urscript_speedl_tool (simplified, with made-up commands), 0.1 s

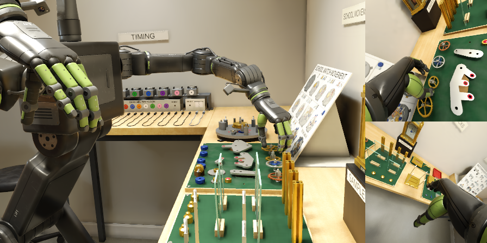R -178 90 471, 0 100 0, 93 0 -36, 96, tips 15 -12 123, 21 106 124, 4 106 125, -13 107 122, -28 104 102. L 247 293 953, 2 100 -2, -57 2 82, 48, tips 15 -15 124, 24 -78 126, 6 -78 125, -10 -40 66, -21 -39 60. Base. Camera 344, -1 21 98, 100 5 0

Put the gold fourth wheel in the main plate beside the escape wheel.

right: speedl(in_tool([0.000, 0.000, 0.000, 0.00, 0.00, 0.00]), a=5)
right: rq_move(0)
right: set_thumb([0.000, 0.000, 0.000])
right: set_index([0.000, 0.000, 0.000])
right: set_middle([0.000, 0.000, 0.000])
right: set_ring([0.000, 0.000, 0.000])
right: set_little([0.000, 0.000, 0.000])
left: speedl(in_tool([-0.002, 0.001, 0.098, 0.00, 0.04, 0.00]), a=5)
left: rq_move(127)
left: set_thumb([0.000, 0.000, 0.000])
left: set_index([0.000, 0.000, 0.000])
left: set_middle([0.000, 0.000, 0.000])
left: set_ring([0.000, 0.000, 0.000])
left: set_little([0.000, 0.000, 0.000])
set_base([0.000, 0.000, 0.00])
